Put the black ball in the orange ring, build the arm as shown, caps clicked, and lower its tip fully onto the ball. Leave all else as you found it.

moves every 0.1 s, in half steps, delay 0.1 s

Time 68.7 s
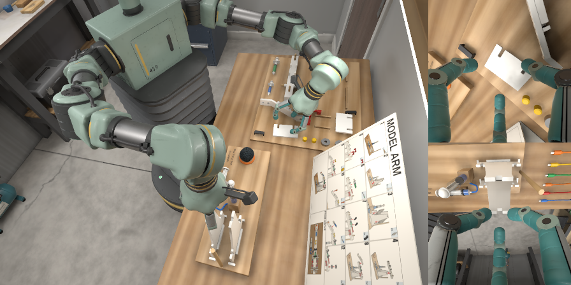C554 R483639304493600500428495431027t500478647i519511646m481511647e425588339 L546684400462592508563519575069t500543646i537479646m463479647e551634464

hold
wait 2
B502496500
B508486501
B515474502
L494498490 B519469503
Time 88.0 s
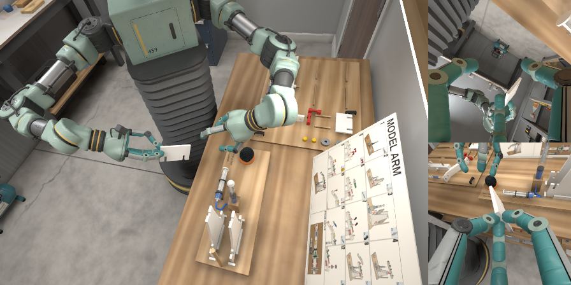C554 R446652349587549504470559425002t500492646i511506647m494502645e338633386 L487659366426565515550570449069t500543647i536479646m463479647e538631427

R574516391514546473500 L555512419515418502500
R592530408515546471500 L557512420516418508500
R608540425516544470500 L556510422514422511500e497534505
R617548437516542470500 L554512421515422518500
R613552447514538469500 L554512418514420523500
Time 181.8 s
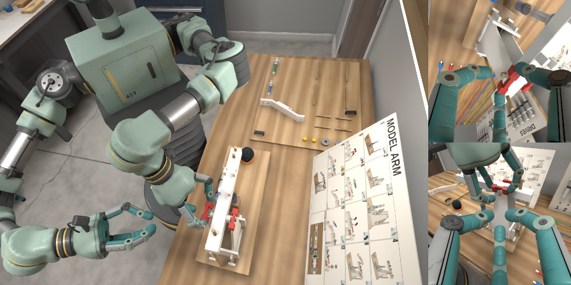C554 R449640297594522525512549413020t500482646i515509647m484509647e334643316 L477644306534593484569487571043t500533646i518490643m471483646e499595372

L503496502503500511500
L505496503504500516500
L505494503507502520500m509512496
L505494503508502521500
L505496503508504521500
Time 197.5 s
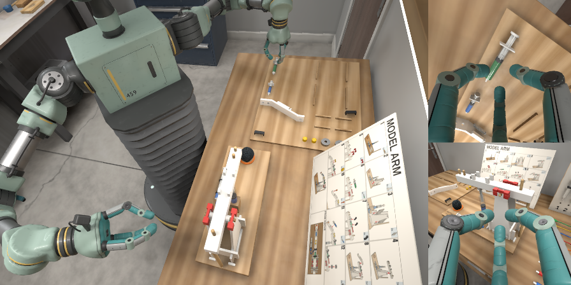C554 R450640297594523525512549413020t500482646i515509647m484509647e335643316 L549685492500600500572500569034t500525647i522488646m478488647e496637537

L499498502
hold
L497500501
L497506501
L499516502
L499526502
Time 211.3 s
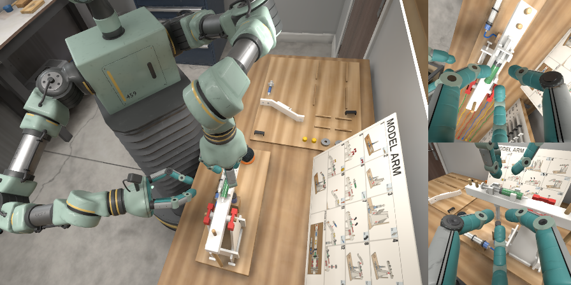C554 R470643319594522525512549414020t500482646i515509647m484509647e347644312 L495631324500600502574498568034t500525646i521488646m479488646e518580390

L543496623509548501500
L545498636511554502500
L546498637511556502500
L546498634511554502500
L546498634511554502500
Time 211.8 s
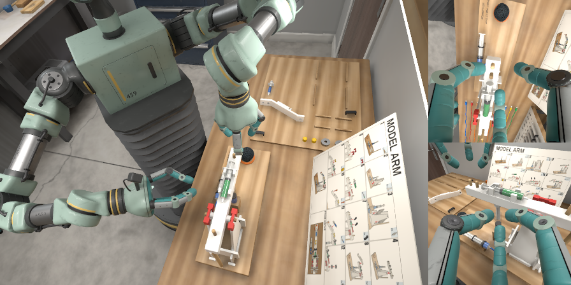C554 R471643319594522525512549413020t500482646i515509647m484509647e347644312 L504631349502600507592496539047t500532646i527485646m472484646e533578409

L545500636512554503500
L541516627513554505500
L537534610513554505500
L529570587513554505500
L524600570513554505500
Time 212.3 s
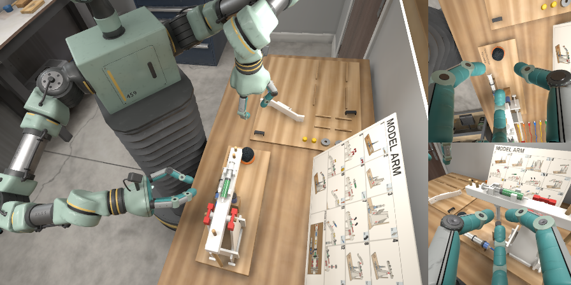C554 R471643319594522525512549413020t500482646i515509647m484509647e347644312 L514635379504599514600497495047t500532646i527485646m472484646e544580434

R499498502 L517620557513554505500
L516624551512552507500e527560514
L515628549511554509500e523560509
L514630550511554509500
L514628550511552509500
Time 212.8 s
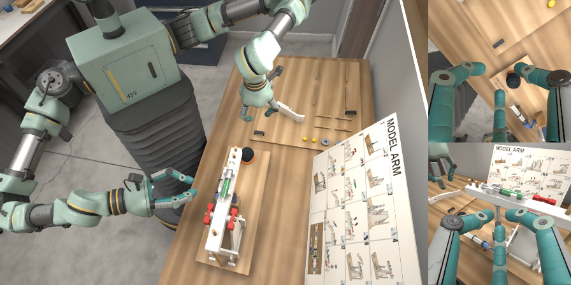C554 R471643319594523525512549413020t500482646i515509647m484509647e347644312 L519661391506597522589505456047t500532646i527485646m472484646e550593438

L513618545511548509500
L511594537509538508500
L507568527506528506500
L502538515502516504500
hold
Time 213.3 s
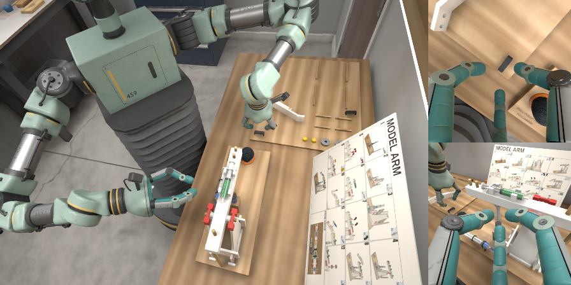C554 R471643319594523525511549413020t500482646i515509647m484509647e347644312 L521683399507596527572514432047t500532646i527485646m472484646e553603439

L499502502500502500500
L499498502
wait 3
L497496501
hold
L497496498
hold
hold
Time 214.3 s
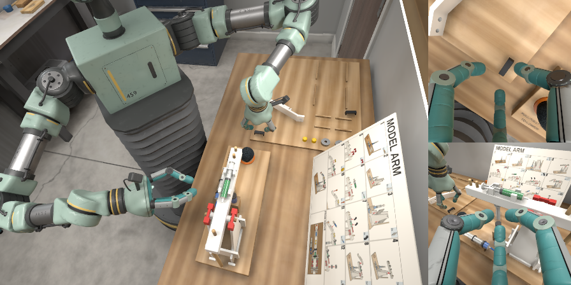C554 R471643319594523525512549413020t500482646i515509647m484509647e347644312 L521684399507596527570514430047t500532646i527485646m472484646e553603438

L499498502
hold
L500500504
L500506504
L500516507
L500526512
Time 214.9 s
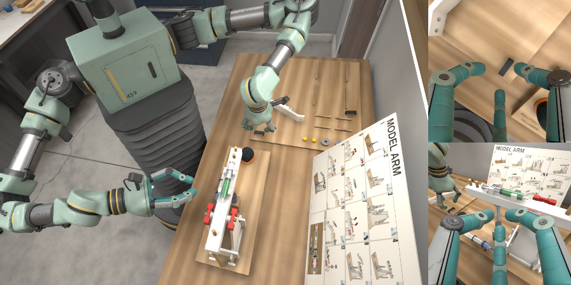C554 R471643319594523525512549413020t500482646i515509647m484509647e347644312 L521685399507596527570514430047t500532646i527485646m472484646e553604439

L501534514
L501536514
L502534513
L501528510
L500520507
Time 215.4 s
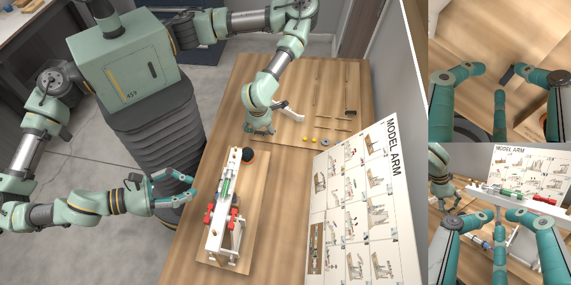C554 R471643319594523525512549413020t500482646i515509647m484509647e347644312 L522693401507596527570514430047t500532646i527485646m472484646e554608439

L500512504
hold
hold
L499498502
Lt500492500i493504500m507504500
Lt500489500i490505500m510505500
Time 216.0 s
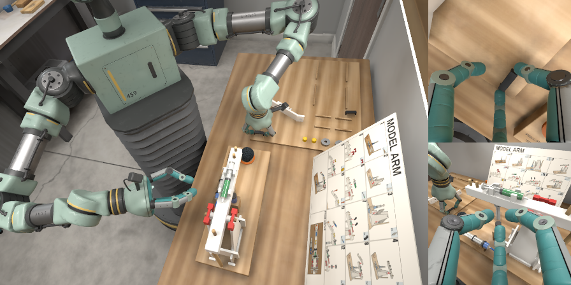C554 R471643319594523525512549413020t500482646i515509647m484509647e347644312 L522695402507596527570514430047t500532646i527485646m472484646e554610439

L499498502t500496500i498501500m502501500
Lt500499498i498501498m504504497
Lt500496497i496503497m508508495
Lt500493497i493504496m510509495
Lm508507496
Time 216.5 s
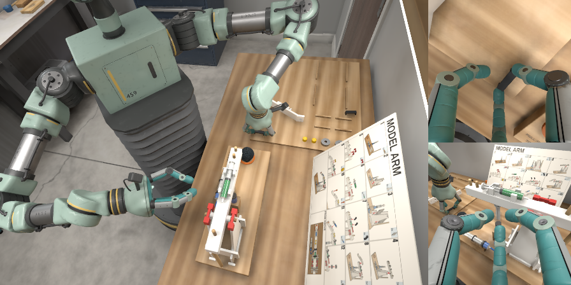C554 R471643319594523525512549413020t500482646i515509647m484509647e347644312 L522695402507596527570514430036t500528646i519489645m477485646e554610439

Lt500490497i495503498m508509497
Lm507510497
Li498501500
hold
hold
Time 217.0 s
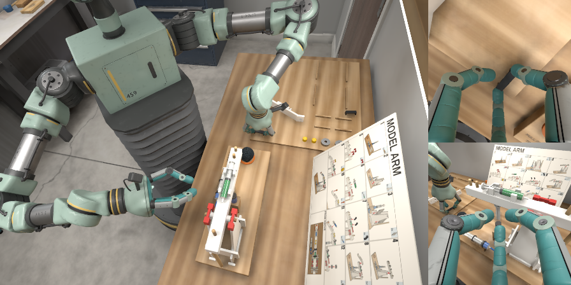C554 R471643319594523525512549413020t500482646i515509647m484509647e347644312 L522695402507596527570514430030t500527646i513492642m478484646e554610439

L499494502t500492497m507512496
L499488502
L499474502
L497458501
L497438498
L493420491e493450500
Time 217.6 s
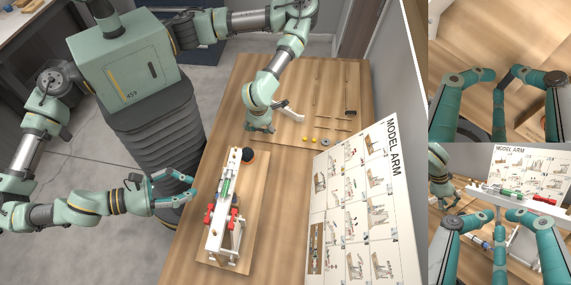C554 R471643319594523525512549413020t500482646i515509647m484509647e347644312 L522691402507596527570514430030t500527646i513492642m477485646e554608440

L491398480e488436493
L487378471e481424484
L485364463m507512496
L482358459
L482356456
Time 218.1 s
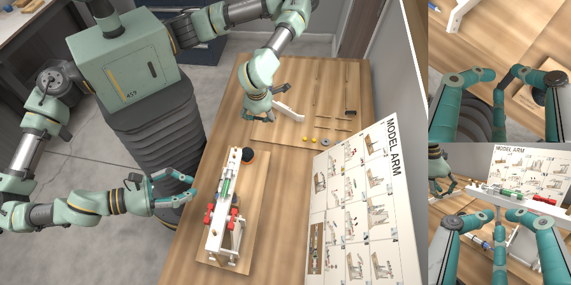C554 R471643319594523525512549413020t500482646i515509647m484509647e347644312 L520667396507596526570514430030t500527646i513492642m477485646e551595440

L481358458500498500500
L482362459
L482370459
L477388444
L471410427m506512496
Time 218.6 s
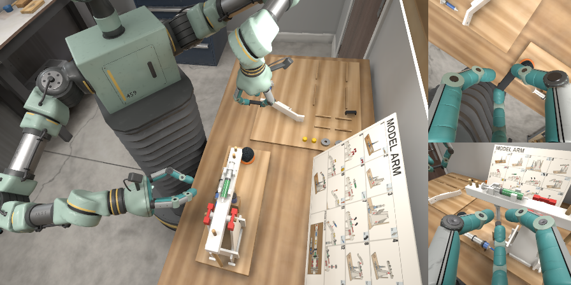C554 R471643319594523525512549413020t500482646i515509647m484509647e347644312 L516635385507596526571514431030t500527646i513492642m477485646e541574434

L462442400
L454470382500498500500
L449490367
L448498364
L446498363
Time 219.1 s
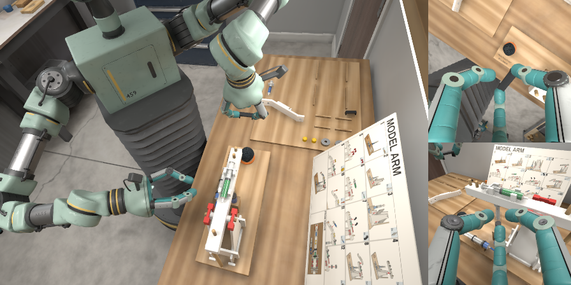C554 R471643319594523525511549413020t500482646i515509647m484509647e347644312 L507628360507596527571514432031t500527646i513492642m476486646e528569410

L449500367498498499500
L452502378
L460508395
L472518425
L484528453
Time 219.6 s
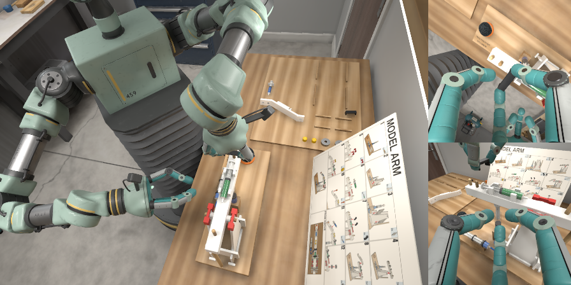C554 R470643319594522525512549413020t500482646i515509647m484509647e347644312 L498629335507596527572514432031t500527646i513492642m476486646e511571391

L493530480
L499524495
L501514503
hold
hold
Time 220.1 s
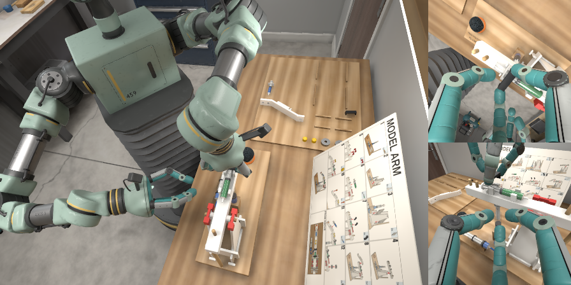C554 R471643319594522525512549413020t500482646i515509647m484509647e347644312 L496634331507596527572514432031t500527646i513492642m476486646e507576385

hold
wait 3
L501498505
L502498508
hold
hold
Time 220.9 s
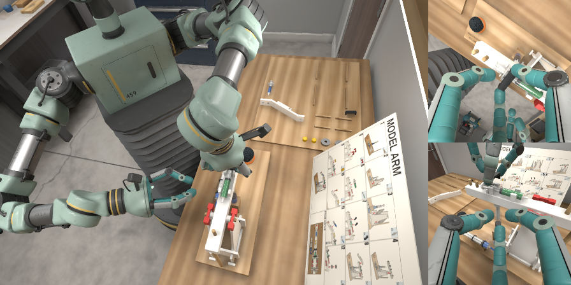C554 R470643319594522525512549413020t500482646i515509647m484509647e347644312 L496634331507596527572514432031t500527646i513492642m476486646e508576385

hold
hold
L498500503499500495500
L495502504497500489500
L492504505496500484500
L492504505494500483500
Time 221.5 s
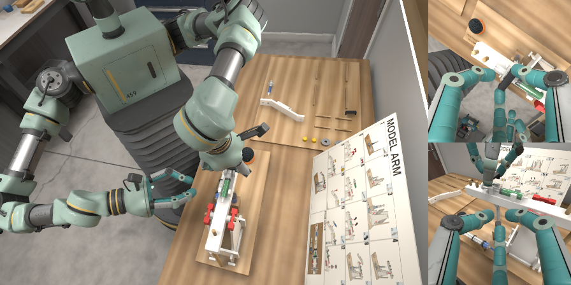C554 R470643319594522525512549413020t500482646i515509647m484509647e347644312 L496635331512596525573509432031t500527646i513492642m476486646e507575385

L491504507494500483500
L492504505494500483500
L495508504
L498510503
hold
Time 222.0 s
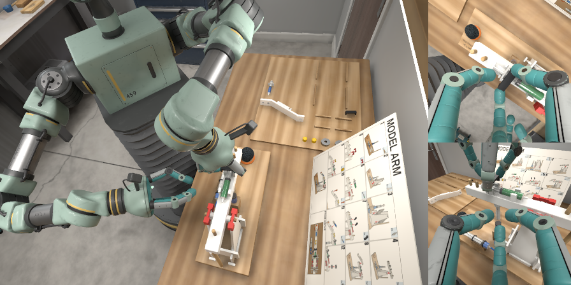C554 R470643319594522525512549413020t500482646i515509647m484509647e347644312 L495636331522595522573499432031t500527646i513492642m476486646e506574385

hold
L504500505
L504498505
L505498503
L505498503
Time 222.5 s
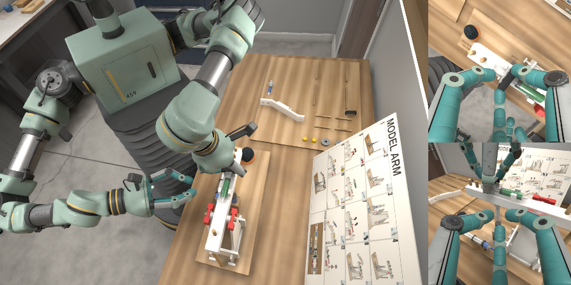C554 R470643319594522525512549413020t500482646i515509647m484509647e347644312 L495637331522595522573499432031t500527646i513492642m476486646e506574385

L506500501501498505500
L506500501503498511500
L508500502504500516500
L507500504505500519500
L505500503505500519500
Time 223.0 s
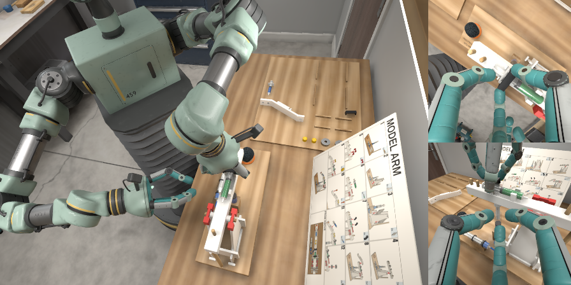C554 R470643319594522525512549413020t500482646i515509647m484509647e347644312 L496638331514596525573507432031t500527646i513492642m476486646e508576385

L505500503503500518500
L502502504502500513500
L500502504
hold
L497500505
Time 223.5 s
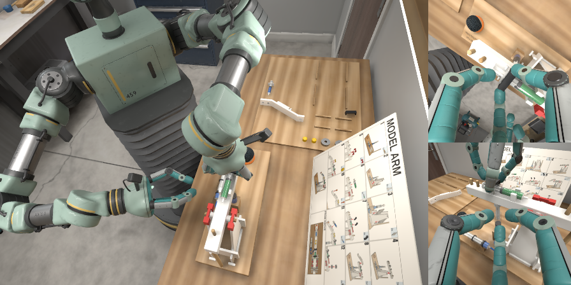C554 R470643319594522525512549413020t500482646i515509647m484509647e347644312 L497638331506596526573514433031t500527646i513492642m476486646e510578385

hold
hold
hold
hold
Lt500494498m507508497
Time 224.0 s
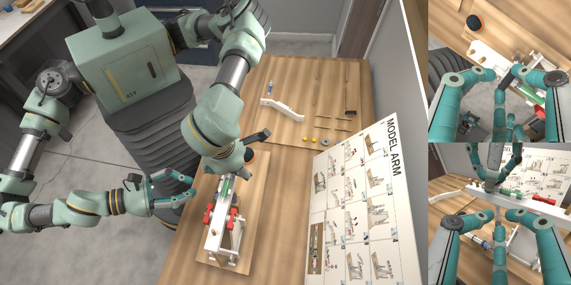C554 R470643319594522525512549413020t500482646i515509647m484509647e346644312 L496639331506596526573514433031t500527646i513492642m476486646e510578385

L501496503t500498499m502503499
Lt500501500i501500500m499500500
Lt500502500i502499500m498499500
Lt500503500i503498500m497499500
Lt500504500i504497501m496498500
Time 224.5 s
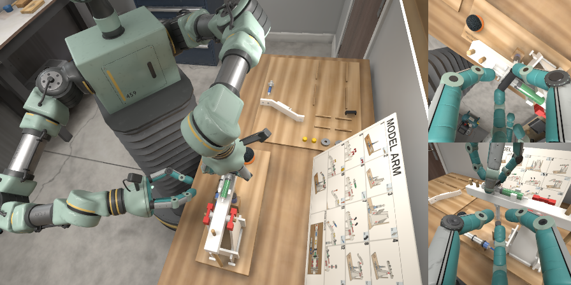C554 R470643319594522525512549413020t500482646i515509647m484509647e347644312 L496638331506596526573514433035t500530646i515492642m474485647e509578385

Lt500505500i511493503m495498500
Lt500503500i512493503m498498500
Li511494503m499499500
hold
Li504498501
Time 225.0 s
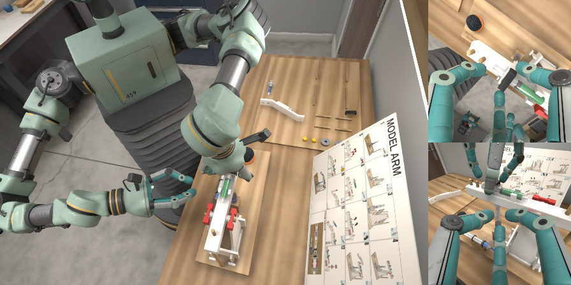C554 R470643319594522525512549413020t500482646i515509647m484509647e347644312 L496638331506596526573514433051t500534646i528484646m470483647e509578385

hold
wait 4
L500494504
L500486504
L500472504
L500462504
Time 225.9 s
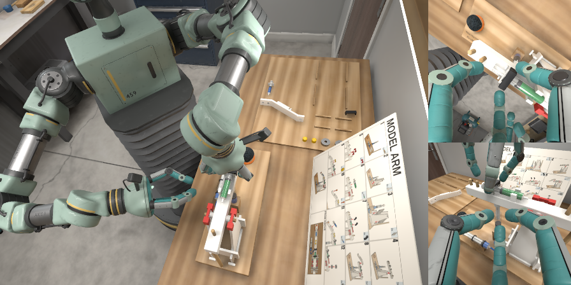C554 R470643319594522525512549413020t500482646i515509647m484509647e347644312 L496637331506596526573514433052t500534646i529483646m470483647e509578385

L500462504
L500468504
hold
L502490504
hold
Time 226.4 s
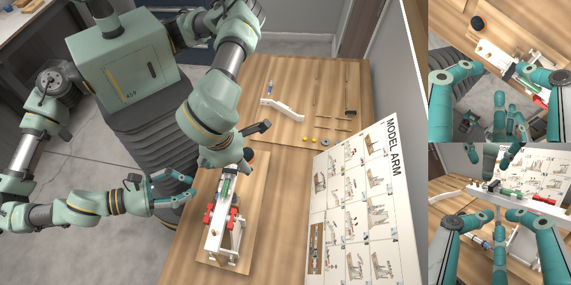C554 R470643319594522525512549413020t500482646i515509647m484509647e346644312 L496631331506596526573514433052t500534646i529483646m470483647e507574385

hold
L500498504
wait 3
L500498504
hold
hold
L512504514498496499500t500498500i498501500m503502500
L530512527496492500500t500492498i489506497m512507496
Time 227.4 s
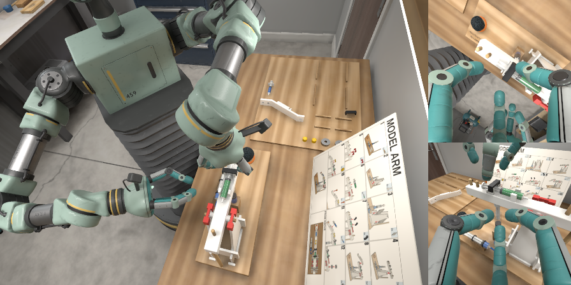C554 R470643319594522525512549413020t500482646i515509647m484509647e347644312 L496631331506596526573514433052t500534646i529483646m470483647e507574385

L561526550492482498500t500497500i496502499m504502499
L585538569488476497500t500490498i487507496m512507496
L604546583484470495500t500503501i504498502m495497502
L611550587481468496500t500503501
L611550587483466497500
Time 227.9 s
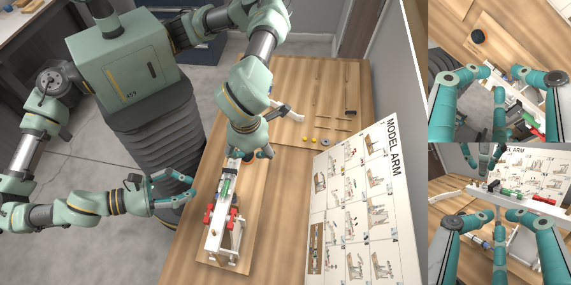C554 R471643319594522525512549413020t500482646i515509647m484509647e347644312 L511638343505598519582507444036t500528645i521487645m478487645e523576398

L611550587483466497500
L608550588485466498500
L610552589484466500500
L610552589484466500500
L613552588484466500500
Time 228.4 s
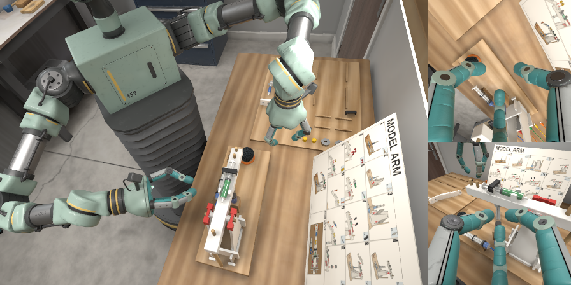C554 R470643319594522525512549413020t500482646i515509647m484509647e346644312 L535650361503600508594500466047t500531646i527485647m473484647e544586423

L611550587484466500500
L611550587483466501500
L609550586485466502500
L609550586484466504500
L609550586485466505500
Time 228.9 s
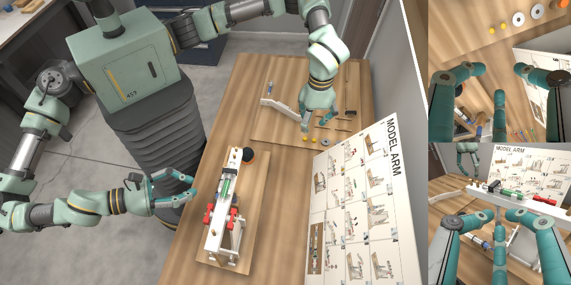C554 R471643319594523525512549413020t500482646i515509647m484509647e347644312 L562662381500600495600499494047t500531646i527485647m473484647e554601454

L611550587485466505500
L611550587485466505500
L609550586485466505500
L609550586485466505500
L609550586484466507500
